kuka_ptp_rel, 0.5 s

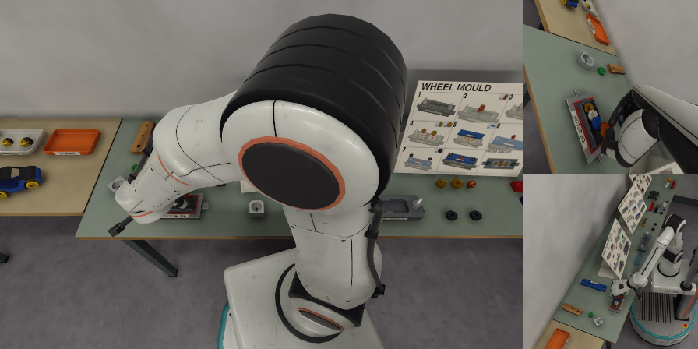R joints -50 8 135 -81 40 81, 434 261 840, 6 -28 -96, 97 24 -1, 0, tips 25 52 155, 26 78 157, 10 63 94, -14 60 83, -31 58 75. Torso joints 469. Camera 8 138 1523, 53 -16 -83, -28 -96 0

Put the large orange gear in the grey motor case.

PTP_REL {A1 1.83, A2 -1.38, A3 1.21, A4 0.73, A5 -3.76, A6 1.24}
